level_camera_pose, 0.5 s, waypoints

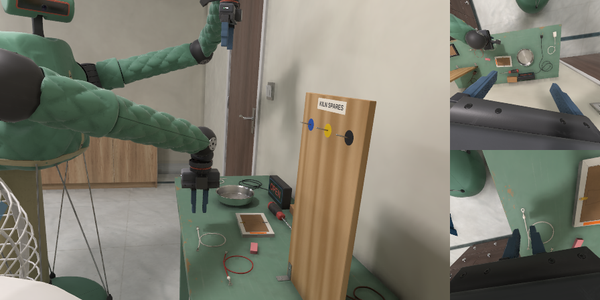R -60 397 891, -1 100 -1, 98 1 19, 21. L 3 -105 1139, 0 100 0, 16 0 99, 110. Camera 477, 1 23 97, 100 -5 0
R485599473499600499598501519021 L501474535500600500516500599110

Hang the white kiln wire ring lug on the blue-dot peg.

R485609474500600500599500517021
